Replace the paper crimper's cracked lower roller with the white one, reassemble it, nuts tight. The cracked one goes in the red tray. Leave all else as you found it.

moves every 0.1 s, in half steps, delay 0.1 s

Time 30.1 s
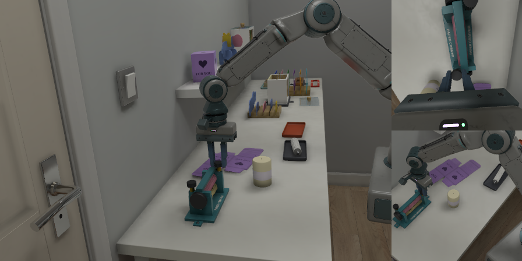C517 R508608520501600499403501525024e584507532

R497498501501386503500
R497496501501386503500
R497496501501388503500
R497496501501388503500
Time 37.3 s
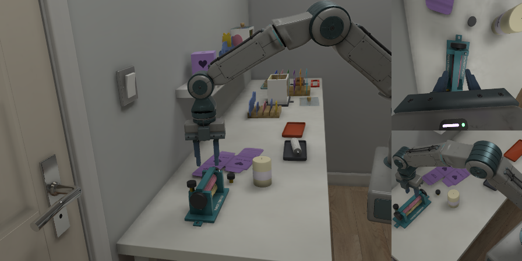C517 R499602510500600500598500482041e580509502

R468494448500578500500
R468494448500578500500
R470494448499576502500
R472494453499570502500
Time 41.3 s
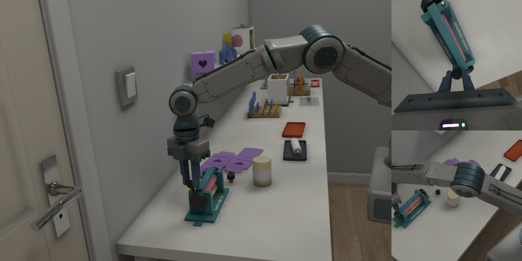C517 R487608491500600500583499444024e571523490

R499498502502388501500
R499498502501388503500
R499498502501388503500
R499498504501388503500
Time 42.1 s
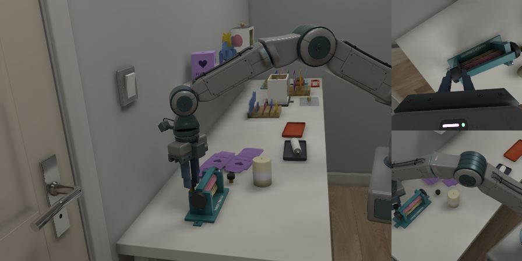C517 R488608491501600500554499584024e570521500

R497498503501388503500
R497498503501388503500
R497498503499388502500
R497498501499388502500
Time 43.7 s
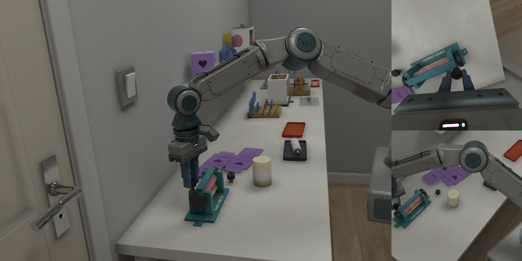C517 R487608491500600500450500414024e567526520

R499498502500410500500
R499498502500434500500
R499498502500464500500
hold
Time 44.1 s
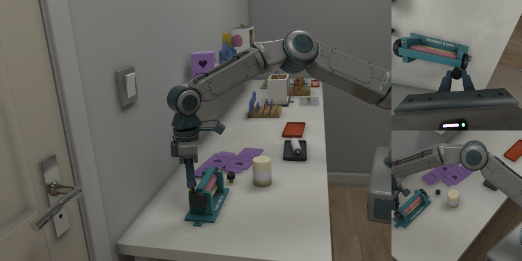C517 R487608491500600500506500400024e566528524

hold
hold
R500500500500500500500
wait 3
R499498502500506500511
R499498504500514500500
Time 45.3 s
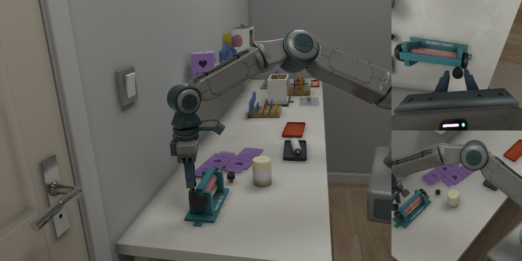C517 R487607492500600500487500401035e567527523

R500500500500610500500
R500500500500614500500
R500500500498614499500
R500498500499614502500
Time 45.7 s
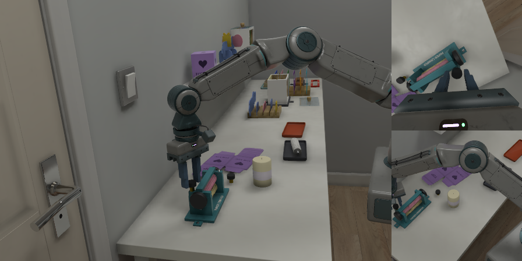C517 R487608491500600500423500436035e568525518

R500498500500614500500
R503500499500614500500
R500502500498614499500
R500500500498614499500
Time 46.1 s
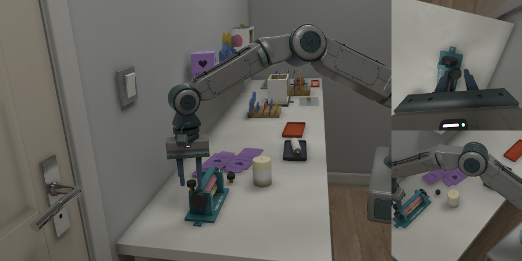C517 R487607491500600500401500512035e569523513

R500498500500614500500
R500498500500614500500
R501500498500614500500
R502500501500614500500
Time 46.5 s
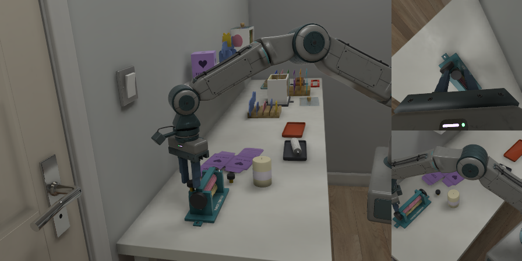C517 R487607491500600500440500580035e569522508

R500500500500614500500
R500500500497614501500
R500500500497612501500
R501500503500612500500
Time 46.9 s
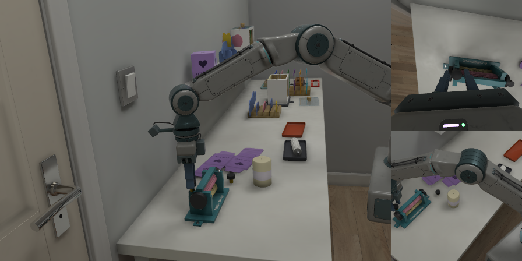C517 R487607491500600500518500598035e570521503

R500500500500614500500
R500500500498614499500
R500500500498614499500
R502500501500614500500
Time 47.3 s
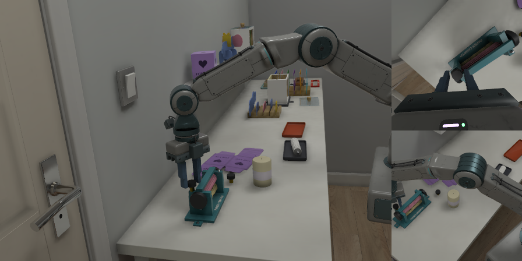C517 R487607491500600500583500555035e571521498

R501500498500614500500
R500500500500614500500
R500500500498614499500
R500500500499614502500
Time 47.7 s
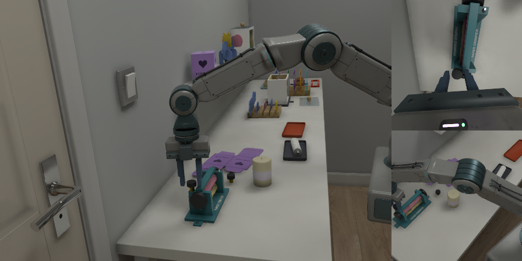C517 R487607491500600500597500477035e571522493

R500498500499614502500
R500500500500610500500
R500500500498590499500
R502500501500568500465
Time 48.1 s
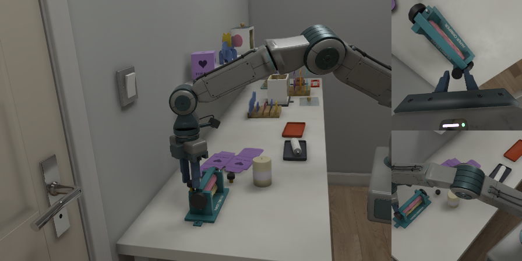C517 R487607491500600500551500414035e572524488

R502498501500542500500
hold
R499500502500488500500
R499500502500462500500
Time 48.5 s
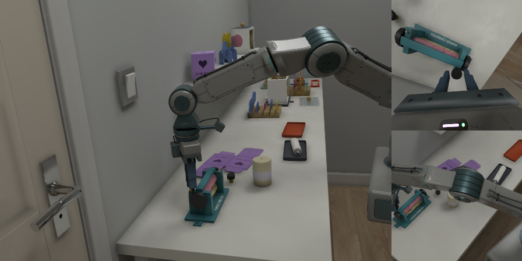C517 R487607491500600500520500402035e572524486

R500500500500428500500
R500500500500402500500
R500500500502388501500
R500500500502384501500
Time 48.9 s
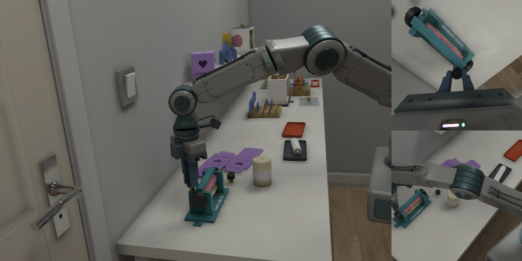C517 R487607491500600500561500421023e572523489

R500500500502382501500
R497500501502382501500
R497500501502384501500
R497500501501384503500
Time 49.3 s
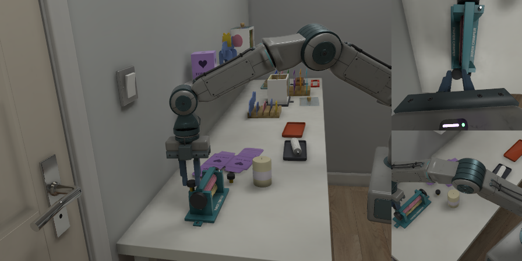C517 R487607491500600500600500492024e571522494

R497500501501384503500
R497500501501384503500
R497500501501384503500
R497500501501384503500
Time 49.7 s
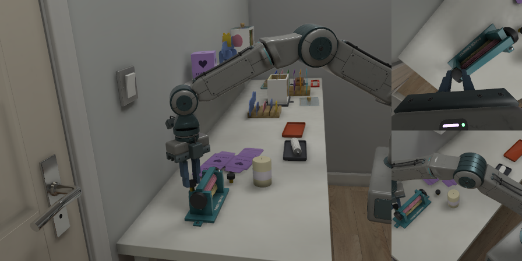C517 R487607491501600500574500568024e570521499

R497500501501384503500
R497500501501384503500
R498500499501384503500
R498500499499384502500
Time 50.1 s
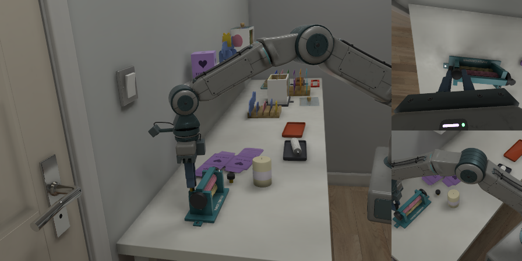C517 R487607491501600500500500600024e570521505

R497500501499382502500
R497500501499382502500
R497500501499384502500
R497500501499384502500
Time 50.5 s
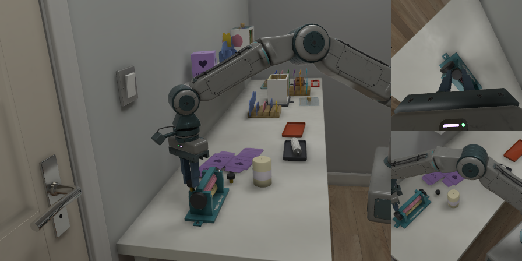C517 R487607491501600500426500567024e569522510

R497500501499384502500
R497500501500384500500
R497500501500384500500
R497500501500384500500
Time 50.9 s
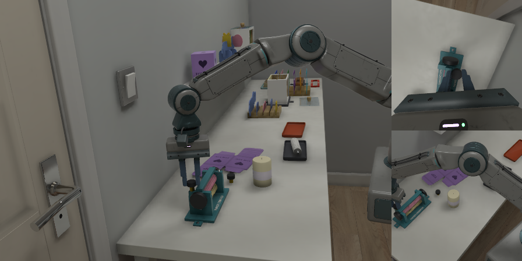C517 R487607491500600500400500491024e568523515

R497500501500384500500
R497500501502384501500
R497500501502384501500
R497500501502388501500
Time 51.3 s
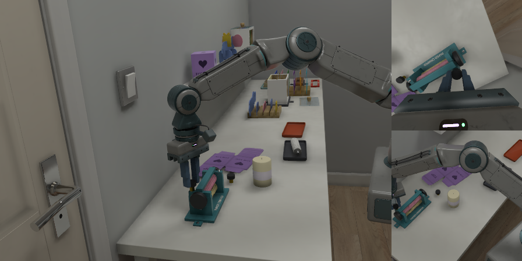C517 R487607491500600500439500421024e567526520

R497500501502406501500
R497500501502430501500
R497500501502462501500
hold
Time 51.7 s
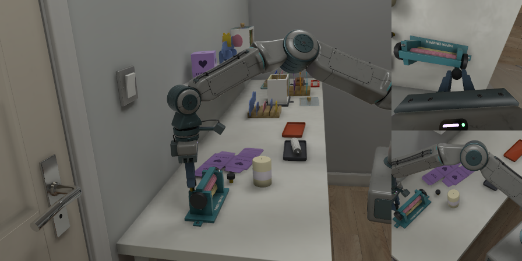C517 R487607491500600500502500400024e566528524

hold
hold
R500500500500500500500
hold
hold
hold
R500500500500500500500
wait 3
R500500500500506500511
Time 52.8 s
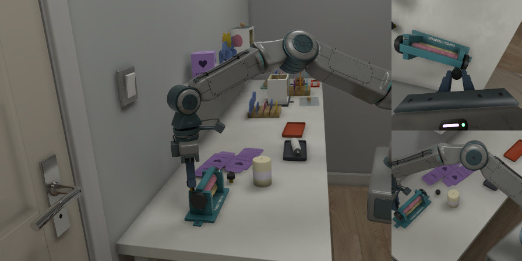C517 R487607491500600500509500400024e566528524

R497500501500514500500
R498500499499530502500
R500502500500550500500
R502500501500578500500
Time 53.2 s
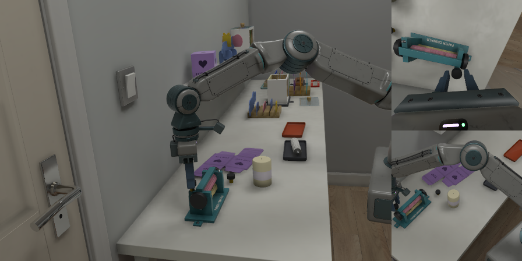C517 R487607491500600500498500400035e566528523

R500500500500600500500
R500498500500612500500
R500498500500614500500
R500500500500614500500
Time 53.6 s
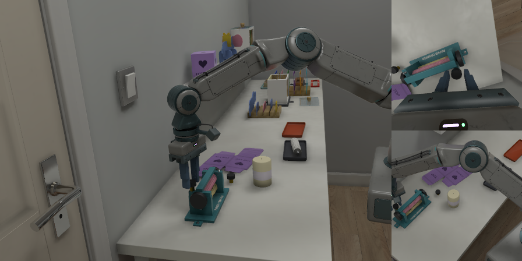C517 R487607491500600500438500422035e567525520

R500500500500614500500
R500500500499614502500
R500500500499614502500
R502500501498614499500
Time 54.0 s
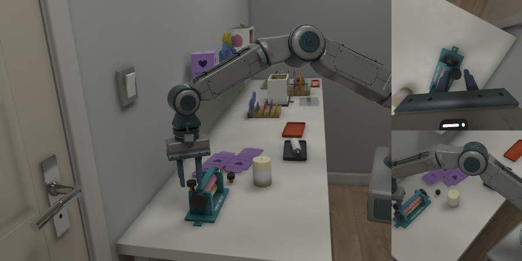C517 R487607491500600500400500492035e568523515

R500498500498614499500
R500498500500614500500
R500500500500614500500
R502500501498614499500
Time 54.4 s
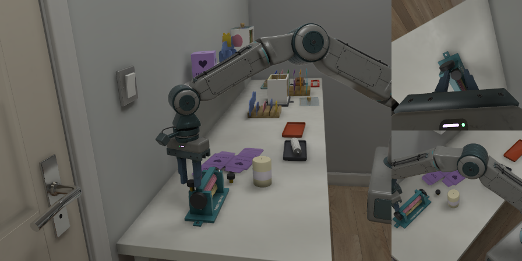C517 R487607491500600500426500567035e569522509

R502500501498614499500
R502500501500612500500
R501500498500612500500
R500500500500614500500
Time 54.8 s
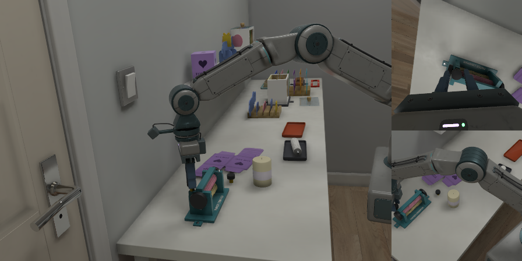C517 R487607491500600500497500600035e570521504

R499500502499614502500
R500500500497614501500
R500500500498614499500
R499500502498614499500
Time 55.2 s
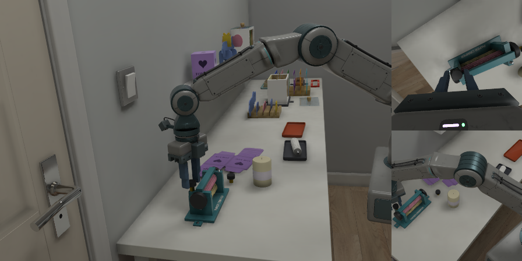C517 R487607491500600500570500571035e571521499

R500500500500614500500
R502500501500614500500
R502500501500614500500
R500500500500614500500
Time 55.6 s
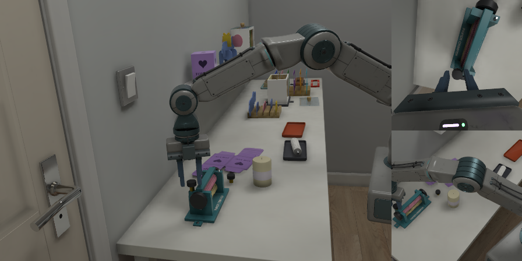C517 R487607491500600500600500497035e571522494

R500500500500614500500
R500500500497614501500
R500500500497610501500
R500500500500590500500
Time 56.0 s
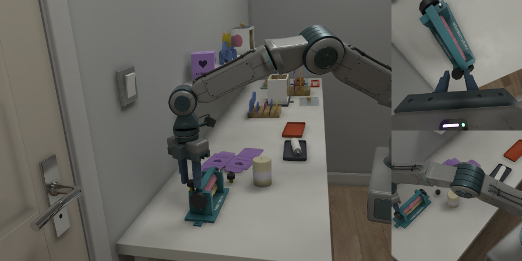C517 R487607491500600500567500425035e572523489

R500500500500568500465
R500500500500542500500
hold
R502498501500488500500
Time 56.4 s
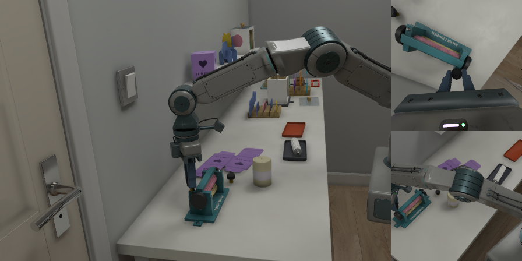C517 R487608491500600500521500402024e572525486

R502498501500462500500
R502498501500428500500
R502498501500400500500
R501498503502386501500
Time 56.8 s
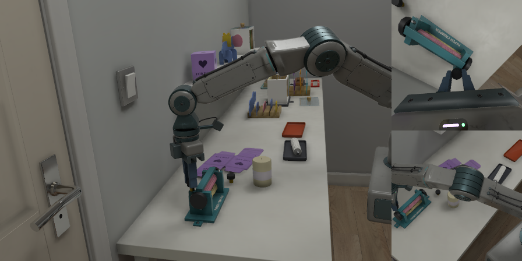C517 R487608491500600500544500410024e572524487

R501498503502384501500
R499498502502384501500
R499498502502384501500
R499496502502384501500
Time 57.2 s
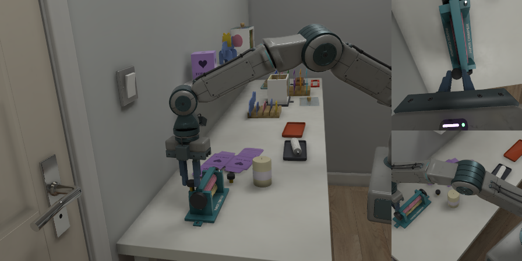C517 R487608491500600500596500471024e571522493

R499496502502384501500
R499496504501384503500
R497496503501384503500
R497496503501384503500
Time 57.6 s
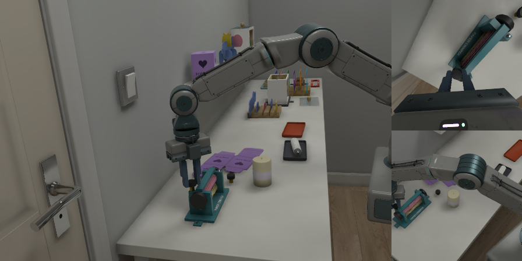C517 R488608491501600499586500551024e571521498

R497496503501384503500
R496496500501384503500
R496496500501384503500
R496496500501382503500
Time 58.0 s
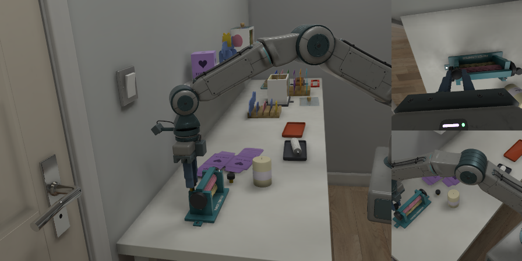C517 R488608491501600500521500598024e570521503

R496496500501382503500
R496496500501384503500
R496496500499384502500
R496496499499384502500
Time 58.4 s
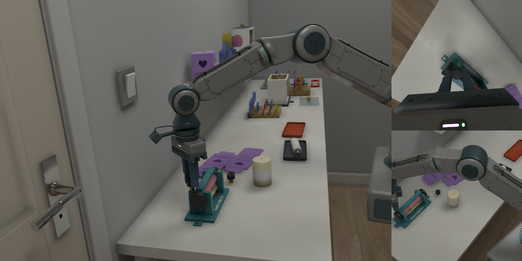C517 R488607491501600500442500581024e569522509

R496496499499384504500
R496494499499384502500
R496494499499384502500
R496494499499384502500
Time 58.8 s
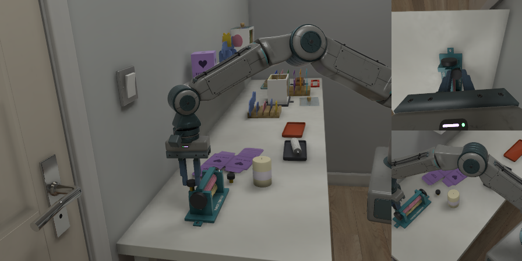C517 R487607491501600501401501512024e568523514

R499494497499384502500
R499494497499382502500
R499494497499382502500
R499494497500384500500
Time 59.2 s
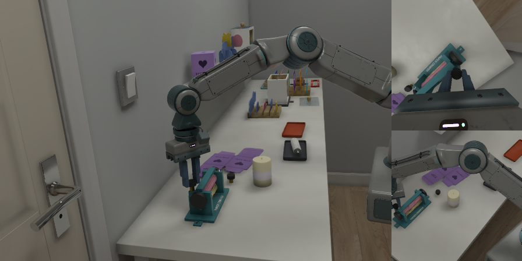C517 R487607491500600501424501435024e567525519

R501494498500388500500
R500494500500406500500
R500494500500432500500
R500494500500464500500
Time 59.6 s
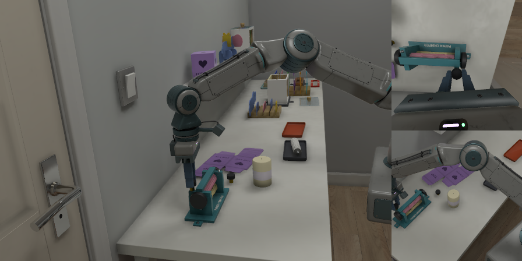C517 R487607491500600500491500400024e567527523

R500494500500486500500
hold
hold
R500500500500500500500
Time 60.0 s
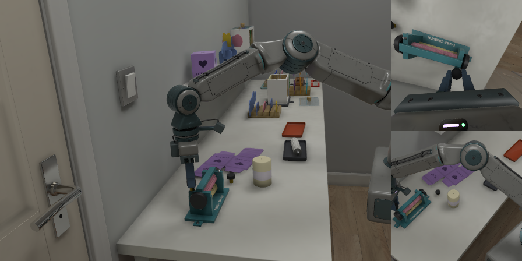C517 R487607491500600500508500400024e566528524

hold
hold
hold
R500500500500500500500
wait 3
R500500500500502500511
R500498500500506500500
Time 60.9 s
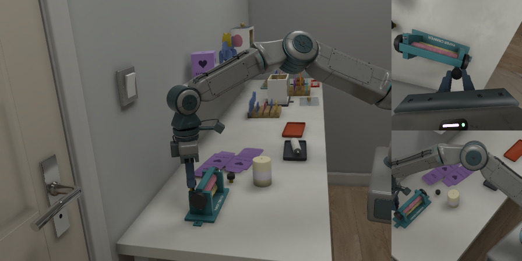C517 R487607491500600500509500400024e566528524

R500494500500512500500
R502494501500528500500
R502498501500548500500
R500502500500576500500
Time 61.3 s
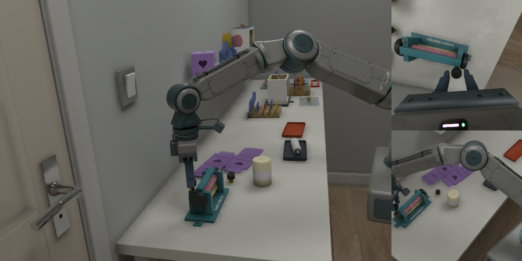C517 R487606491500600500499500400035e567527523

R500500500500596500500
R500500500499606502500
R500498500499608502500
R502500501498610499500
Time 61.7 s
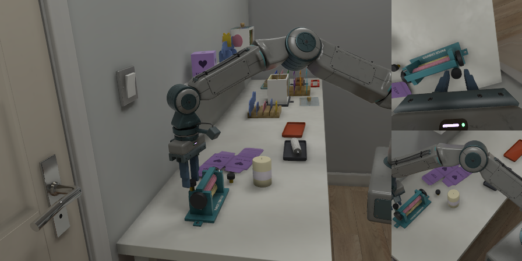C517 R487607491500600500440500420035e567525520

R500500500498610499500
R500500500500610500500
R500500500500610500500
R500500500500608500500
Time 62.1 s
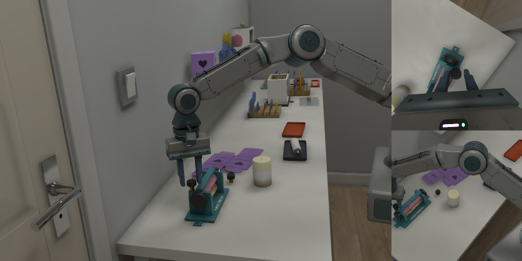C517 R487607491500600500401500485035e568523515

R502500501498608499500
R502500501498610499500
R500500500500610500500
R500500500500608500500
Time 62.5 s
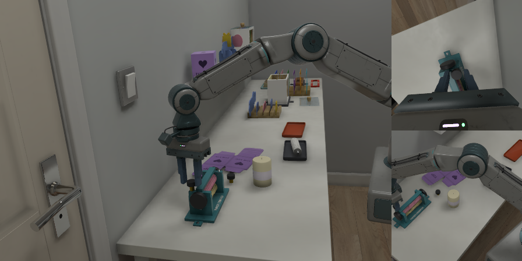C517 R487607491500600500419500559035e569522510

R500500500500608500500
R502500501500610500500
R500500500500610500500
R500500500497610501500
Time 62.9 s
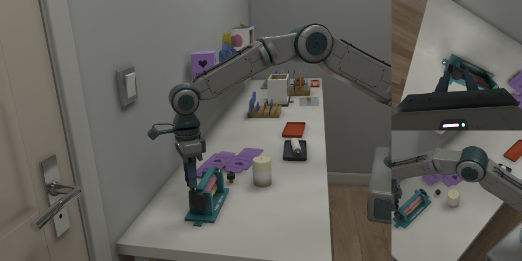C517 R487607491500600500484500599035e570521505

R500500500497606501500
R501500503500588500500
R500500500500564500465
R500500500500538500500
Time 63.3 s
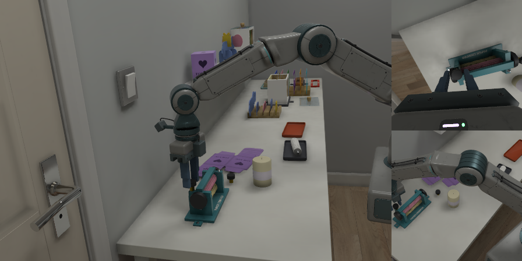C517 R487607491500600500554500584035e571521501

R500500500500516500500
R500500500500490500500
R500500500500464500500
R500500500500430500500
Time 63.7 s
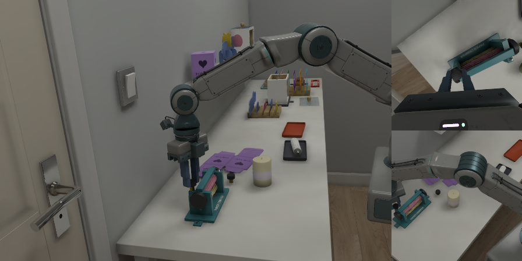C517 R487607491500600500565500576024e571521500

R500500500500404500500
R500498500500390500500
R500498500500388500500
R500498500502388501500
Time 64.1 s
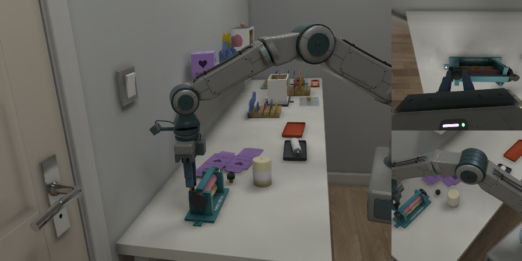C517 R487607491500600500510500599024e570521504

R500498500502388501500
R500498500502386501500
R499498502502386501500
R499498502502388501500
